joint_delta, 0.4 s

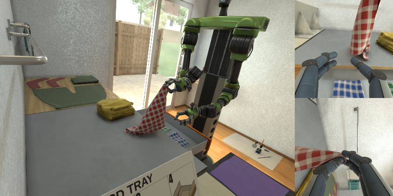R joints -49 18 102 -38 -86 45, 608 114 1135, 100 -8 -2, 1 -1 100, 0, tips 0 -4 145, 12 3 148, -12 2 147. L joints 10 -23 106 80 -53 9, 512 182 919, 96 -3 -26, -4 -100 -3, 32, tips 0 25 145, 12 -24 147, -12 -25 146. Torso joints 678. Base. Camera 1238 724 1382, -59 -72 -36, -80 59 12

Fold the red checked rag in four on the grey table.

R475517482512443528500t500532477i500472483m500475485 L496489464569522418499t500500500i500500500m500500500
